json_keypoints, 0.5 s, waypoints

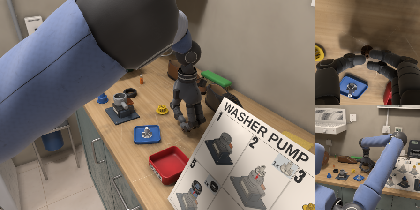R 811 -127 24, 0 -1 -100, 6 -100 0, 4, tips 0 -15 159, 15 13 161, -15 9 160. Base. Camera 385 -710 559, 40 74 -53, 87 -49 -2
{"arm": {"points": [811.0, -126.6, 143.9, 810.1, -115.4, 23.9, 811.5, -138.9, 24.0], "thumb": [0.0, -15.3, 158.6], "index": [15.2, 12.8, 160.5], "middle": [-15.2, 8.7, 159.6]}, "base": [0.0, 0.0, 0.000]}

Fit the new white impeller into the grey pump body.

{"arm": {"points": [811.1, -126.6, 142.9, 809.7, -108.1, 22.8, 811.9, -146.5, 23.0], "thumb": [0.0, -20.9, 158.7], "index": [15.2, 20.4, 160.5], "middle": [-15.2, 19.2, 159.6]}}
